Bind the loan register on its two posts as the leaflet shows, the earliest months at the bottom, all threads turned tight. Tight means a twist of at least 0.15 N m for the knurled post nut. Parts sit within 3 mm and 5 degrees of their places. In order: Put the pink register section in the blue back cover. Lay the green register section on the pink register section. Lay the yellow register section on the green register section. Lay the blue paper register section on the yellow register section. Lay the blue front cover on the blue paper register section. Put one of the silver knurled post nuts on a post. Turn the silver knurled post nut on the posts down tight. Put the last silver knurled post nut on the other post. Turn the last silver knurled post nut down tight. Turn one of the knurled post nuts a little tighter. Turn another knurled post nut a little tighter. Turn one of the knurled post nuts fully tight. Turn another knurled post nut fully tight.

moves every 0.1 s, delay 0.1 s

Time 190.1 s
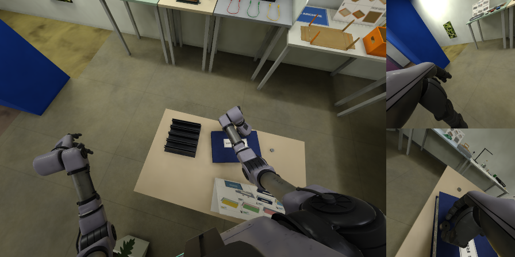C568 R582713328499600500597501476034t515520624i522568626m505569626r488542560l473539554e567648252 L360662292500599515570510430096t515512623i526395624m505394625r484394622l460398603e417640200

R500500499501442499500t500500501r500499505l500499504
R501500499501442500500t500502500r500498504l500499504
R501500500501443500500
R501500500501443500500
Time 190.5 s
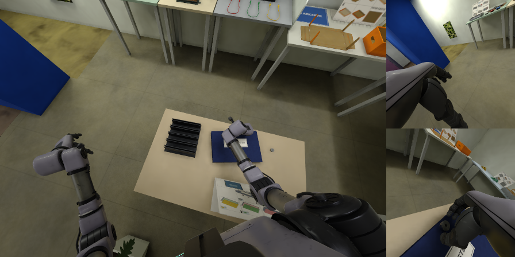C568 R582713328500600499584501555039t515519624i523573625m505574625r489540565l473538559e578650233 L360662292500599515570510429096t515512623i526395624m505394625r484394622l460398603e417640200

R500500500501443501500m500499500r500500501
R500499499501443501500
R501499500501444501500
R501499501501447501500
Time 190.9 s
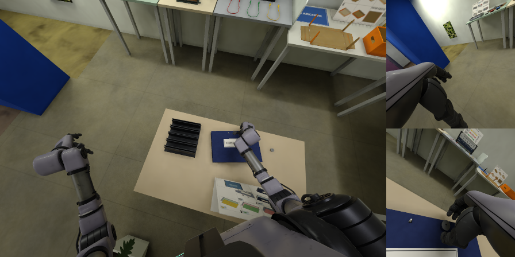C568 R582713328501600499517501598038t515520624i523573625m505573625r489540566l473538559e596644226 L360662292500599515570510429096t515512623i526395624m505394625r484394622l460398603e417640201

R501499501501450502500
R500499501501451502500
R501499500500454501500
R500499501500454501500
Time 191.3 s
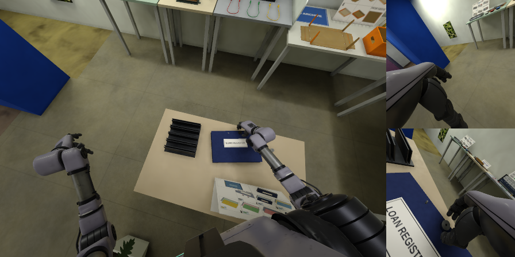C568 R582713328501600501449500586038t515520624i523573625m505573625r489540566l473538559e611636234 L360662292500599515570510430096t515512623i526395624m505394625r484394622l460398603e417640200

R500499501499453501500
R500499501499449501500
R500498501499444501500
R499497501499444501500
